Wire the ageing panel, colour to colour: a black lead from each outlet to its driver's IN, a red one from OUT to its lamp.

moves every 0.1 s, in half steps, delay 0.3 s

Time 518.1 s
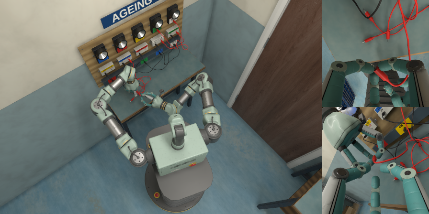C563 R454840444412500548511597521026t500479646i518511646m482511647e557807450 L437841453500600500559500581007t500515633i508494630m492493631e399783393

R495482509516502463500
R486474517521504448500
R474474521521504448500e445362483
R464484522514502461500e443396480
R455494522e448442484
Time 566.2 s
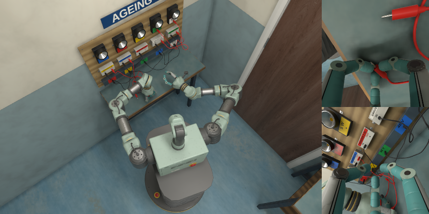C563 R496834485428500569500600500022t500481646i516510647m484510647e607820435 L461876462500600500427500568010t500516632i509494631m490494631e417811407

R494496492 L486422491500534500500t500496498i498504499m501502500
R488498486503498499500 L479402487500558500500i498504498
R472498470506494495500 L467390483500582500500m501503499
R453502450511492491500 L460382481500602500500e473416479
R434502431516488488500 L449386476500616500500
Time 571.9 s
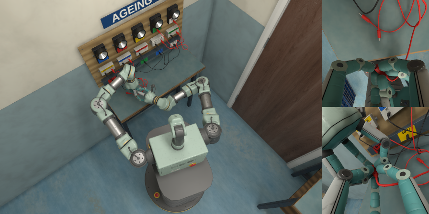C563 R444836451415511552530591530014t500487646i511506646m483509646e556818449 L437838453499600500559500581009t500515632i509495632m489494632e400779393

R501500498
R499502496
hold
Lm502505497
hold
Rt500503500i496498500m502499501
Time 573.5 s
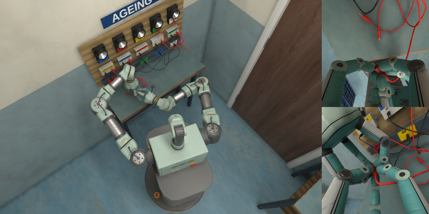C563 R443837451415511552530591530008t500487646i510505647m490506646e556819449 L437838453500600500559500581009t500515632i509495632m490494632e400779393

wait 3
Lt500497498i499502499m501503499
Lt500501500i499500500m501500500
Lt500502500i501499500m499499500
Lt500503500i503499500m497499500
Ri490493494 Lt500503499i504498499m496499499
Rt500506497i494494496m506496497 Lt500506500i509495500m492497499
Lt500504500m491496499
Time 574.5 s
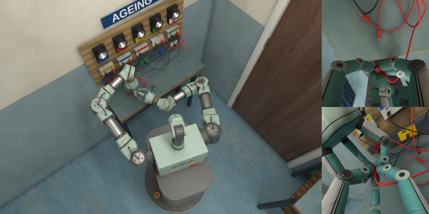C563 R443837451415511552530591530007t500488646i509506646m490506646e556819449 L437838453499600500559500581012t500517632i510494632m489492633e400779393

Lt500502501m491496500
Lm493498501
Lm497500501
Lm501501500
Li501500500m503501500
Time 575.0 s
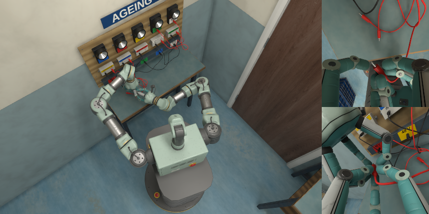C563 R443837451415511552530591530007t500487647i509505646m489505646e556819449 L437838453500600500559500581029t500523632i519489632m479488632e400779393

L498496499
L491492501
L487482502
L483470501
L489456494500498500500
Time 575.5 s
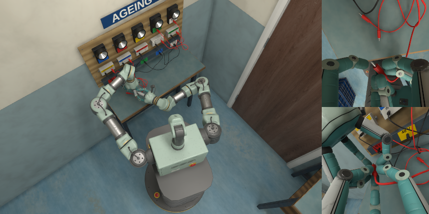C563 R443837451415511552530591530008t500487647i509505646m489505646e556819449 L437837453499600500559500581030t500522633i520489632m480488633e400779393

L499446483500494500500
R505494504499502502500 L507456471500480500500
R515492513496504505500 L504480459500458500500
R532484533490510512500 L492516460500432500500
R550476555483514522500 L479546466500410500500
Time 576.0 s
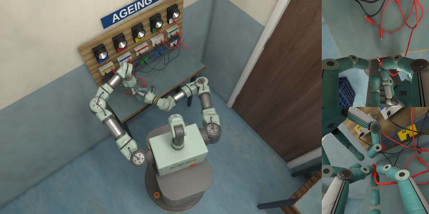C563 R443837451415511552530591530008t500487647i509505646m489505646e556819449 L435829451500600500556500583029t500522633i520489632m480488633e400774390

R568466578478520531500 L470566482501398498500
R582462593474522536500 L465578499500392500500
R585460602474524536500 L462582515500390500500
R582460607475524534500e571504489 L461584523500390500500
R573464615481526528500e550492493 L461584525500392500500
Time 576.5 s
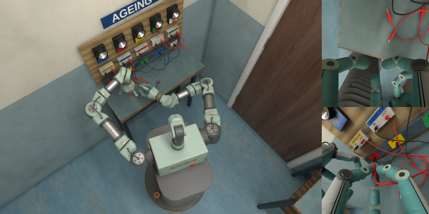C563 R452833462419506559520596518008t500487647i509505646m489505646e564821449 L431837446500600500504500600029t500522633i520489632m480488633e394779387

R560466622488526519500e532482498 L464582522500394500500
R546470626493524510500e512478502 L472572516500408500500
R537472629497524503500 L481552509502430501500
R523478627499520502500 L491532501502456501500
R508482620500516500500 L496514499
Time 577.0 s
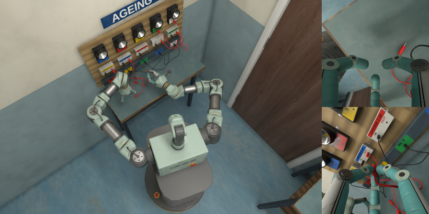C563 R469825490432500573500600500008t500487647i509505646m489505646e579820447 L423857451500600499427501568029t500522633i520489632m480488633e391797388

R489486603500512500500t500508496i494494496
R473490586i493493496m508495496 L501498498
R468494561t500509496i492492495m509495495
R475496540t500510495i491492494
R485498520t500508496i493493495m507495496
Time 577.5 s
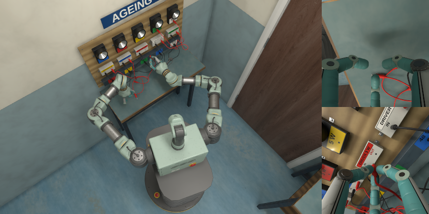C563 R470821515441500581500600500007t500487646i509505646m489505646e573816449 L421861452500600500415500552029t500522633i520489632m480488633e390800388

Rt500507497i494494496m505496497
hold
hold
Rt500509495i493493495m508495495
Rt500514493i487490491m514492492
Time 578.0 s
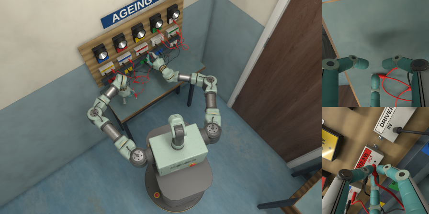C563 R467821521441500581500600500008t500487647i509505646m489505646e567816449 L421861452500600500415500553029t500522633i520489632m480488633e390800388

Rt500516491i484488488m517491489
Rm516490489
hold
Ri484488489
hold
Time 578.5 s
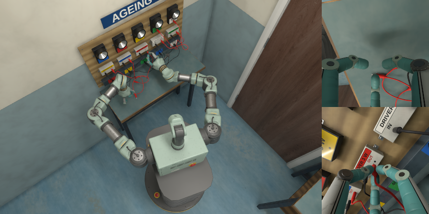C563 R467821521441500581500600500006t500488646i509504646m490505646e567816449 L421861452500600500415500553029t500522633i520489632m480488633e390800388

R501496498
R497496503497504497500
R492496506492508493500
R489496509492508493500
R488496511
R490498512
R489498513
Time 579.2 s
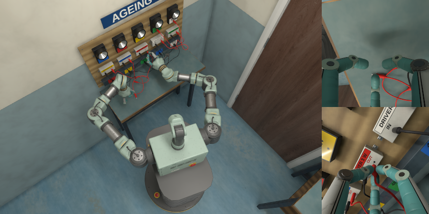C563 R466822522443504582502600497006t500488646i509504646m490505646e565813450 L421861452500600500415500553029t500522633i520489632m480488633e390800388

R488498517
R483498520
R482498524t500517491i483488488m516490489
R480500523t500518489i480486485m519488487
R483500522t500520488i478485483m521487485
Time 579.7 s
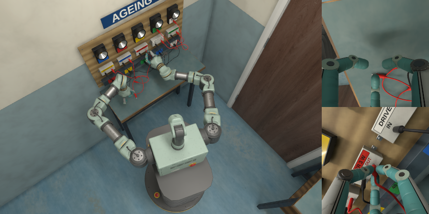C563 R463822525445505583503600495006t500488646i509505646m490505645e561813450 L421861451500600500415500553029t500522633i520489632m480488633e390800388

R489500513i475486481m523487483
R499500504
R506498494
R507498492
hold
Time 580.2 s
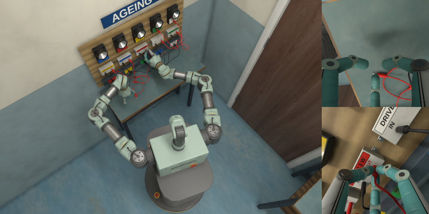C563 R462822527445505583503600496005t500489645i509505646m491505645e558813450 L422861451500600500415500553029t500522633i520489632m480488633e391800388

hold
hold
hold
Rt500515492i481489487m518490488 L510496503
Rt500505497i493496496m507496496 L522496511
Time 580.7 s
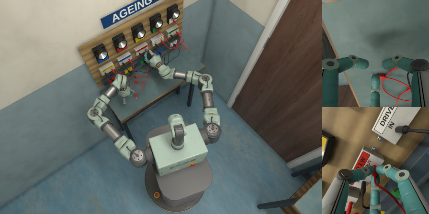C563 R462822526445505583503600496005t500488646i509505646m491505645e560812450 L421861452500600500415500553029t500522633i520489632m480488633e390800388

Rt500499500i501500500m499500500 L544496528
Rt500498500i502501500m498501500 L562496543
R507496492t500497500i502502500m498502500 L578498552
R512496483t500501499i499500499m501500499 L580498552
R525496468t500497500i502502500m498502500 L564500543
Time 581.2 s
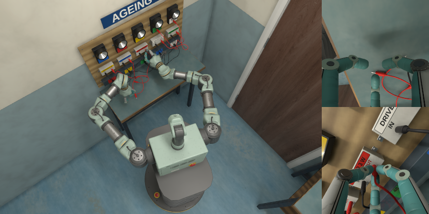C563 R462822526445505583503600495009t500486646i510505647m489506646e560812450 L425861455500600500415500553029t500522633i520489632m480488633e395800392

R537498449i504502500m497501500 L545498529
R549498425503498499500i505503500m496502501e563508494 L523498514
R553500404505496497500t500498500e576506490
R549506383509490492500m498501501e573514487
R538512367514486488500e567516486
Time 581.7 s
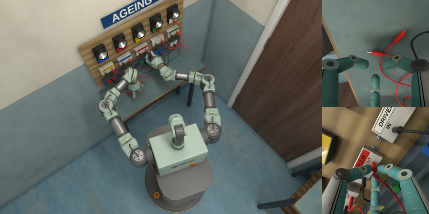C563 R467822521445506583503600495016t500483646i513508646m487508645e568813450 L439861464500600500415500553029t500522633i520489632m480488633e407800401

R521520354520478483500m499501501 L501498498
R511524346525474481500
R504528342528470477500
R499528343529470475500
R498524353528472477500
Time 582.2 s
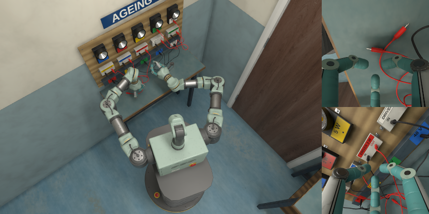C563 R475824498439503579509600503021t500481646i516509646m484509646e580815447 L440861465500600500415500553029t500522633i520489632m480488633e407800402

R497522369525474481500
R500516401519480487500e503508497
R500510433511486491500
R499504464506492495500
hold
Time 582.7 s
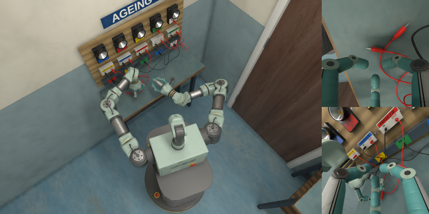C563 R475829466424500565522594526021t500481646i516509646m484509647e586820445 L440861465500600500415500553029t500522633i520489632m480488633e407800402

hold
hold
hold
hold
R501496498 L494508494500504500500
L488520490500508500500
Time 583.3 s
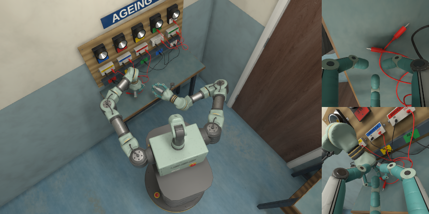C563 R474831457420500560524592532021t500481646i516509646m484509647e586820445 L440861465500600500415500553029t500522633i520489632m480488633e407800402

Re500500500 L480540483500514500500e486536491
L474552481500518500500
L478558483500516500500
L487552489
L494538494
L499524497t500496500i497502500m504502500
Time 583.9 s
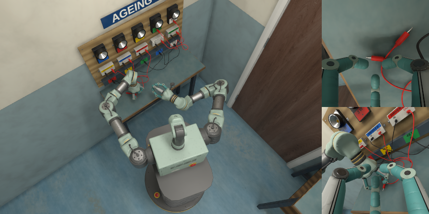C563 R474831457420500560524592532021t500481646i516509646m484509647e587820445 L436868463500600500420500560029t500522633i520489632m480488633e405805400

L501514496i496502500
L501508498t500496500i496502500m504503500
L501504498t500496500i496502500m504503500
Li496502500m504503500
Lt500496500i496502500m504502500
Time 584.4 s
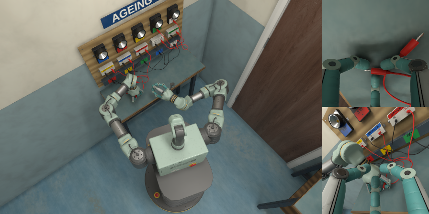C563 R475831457420500560524592532021t500481646i516509646m484509647e587820445 L435876462500600500421500562023t500519633i517490632m483490633e403810399

Lt500499500i496502500m501500500
Lt500501500i496502500
Li496502500
Lt500500499i499500499m501501499
Lt500497499i497501498m504502498
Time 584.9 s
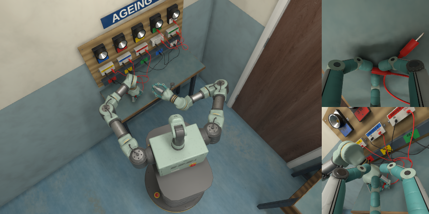C563 R475831457420500560524592532021t500481646i516509646m484509647e587821445 L435876462500600500421500562014t500516633i512493633m486492633e404810399

Lt500495497i495503496m507504496
Lt500494497i493503495m508504495
hold
hold
Li494502497
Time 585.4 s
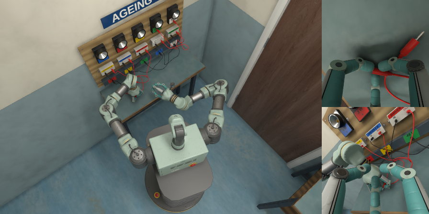C563 R475831457420500560524592532021t500481646i516509646m484509647e587821445 L435876462500600500421500562010t500514631i510496631m487493632e404810399

hold
L501492496
L500486492m508504496
L498474480
L494464465
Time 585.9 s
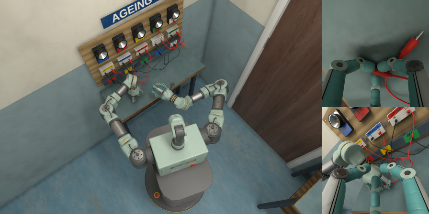C563 R474831457420500560524592532021t500481646i516509646m484509647e587821445 L435876462500600500421500562009t500513631i510496631m487493632e404810399

L486460443
L479460428
L473462418500502500500
L471460418
L477450434500514500500
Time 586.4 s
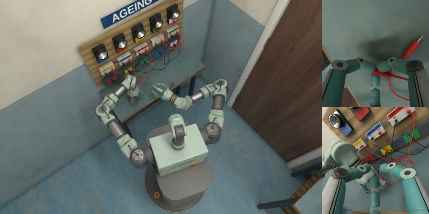C563 R475831457420500560524592532021t500481646i516509646m484509647e587820445 L433870454500600500421500562009t500513631i510497631m487493632e397807394

L484438457498528499500
R495498496495500503500 L493426487498554499500
R488498492489498509500 L501426509498576499500
R471498487473496519500 L508432521500598500500
R454498479457492529500 L513440519500610500500
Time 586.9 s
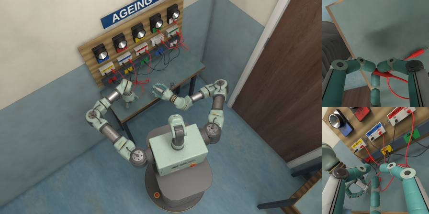C563 R474831457420500560524592532021t500481646i516509646m484509647e586821445 L429859442500600500431500572009t500513631i509497631m487493632e388799385

R438496472442488538500 L520446510500616500500
R427496466431486545500 L525450501500618500500
R427496466429486545500 L527452500500620500500
R432496470434488542500 L527454506500620500500
R448496477450490532500 L522456517500620500500
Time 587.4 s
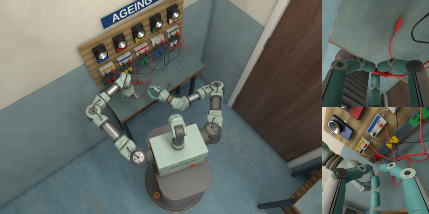C563 R464831453416501555502600501021t500481646i516509646m484509647e579828445 L432847445500600500502500600009t500513631i509497631m487493632e392787387

R466498483465492525500e471528493 L520456531500618500500
R482498490481496513500e486512498 L511458545500618500500
L503458556500616500500
R499496497497500501500 L498466554502600501500
L494472544502576501500
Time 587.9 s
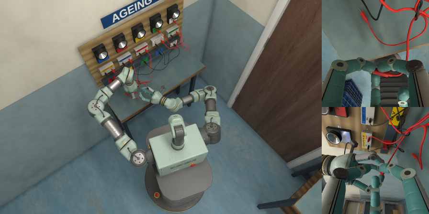C563 R453831448413500549481592465021t500481646i516509646m484509647e570837443 L436837450500600500578500562009t500513631i509497631m487493632e399778391

L496484526502546501500
R501498496 L496490511
hold
L501496498
hold
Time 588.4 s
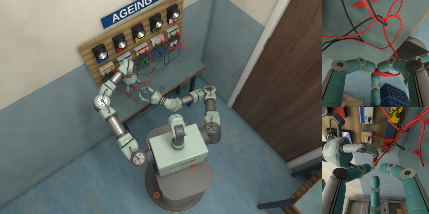C563 R453831448413500549480591464021t500481646i516509646m484509647e569837443 L435833459500600500599500515009t500513631i509497631m487493632e406774395

R501496498
R492492498497502497500
R482488498495504496500
R467488506495506496500
R456494520497504497500
R452498527
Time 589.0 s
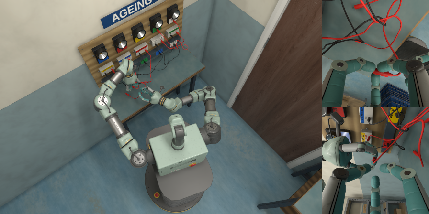C563 R452830448413502549481591463021t500481646i516509646m484509647e568837444 L435833459499600500599500514009t500513631i509497631m487493632e406774395

R455500530
R463500524
R471500518t500501501i499499501m503498500
R482498511t500504501i497498501m505497500
R490496505i496498500
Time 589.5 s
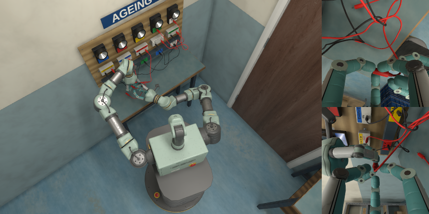C563 R442830453414504551481591462021t500481646i516509646m484509647e559835445 L435833459500600500599500515009t500513631i509497631m487493632e406774395

Rt500506500i495497500m505497500
R500494500t500506500i495497500m505497500
Rt500504500i495497500m505497500
Rt500500499i499500499m505497499
Rt500505497i495496497m505497497
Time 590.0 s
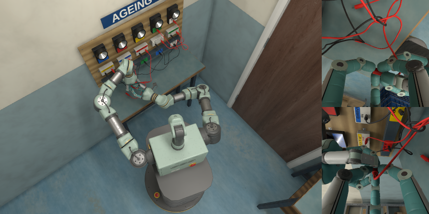C563 R440830455414504551481591462010t500487648i512507647m490506647e557834445 L435833459500600500599500515009t500513631i509497631m487492632e406774395

Rt500509495i491494494m508495494
hold
Rt500508497
hold
Li494500497m508505494
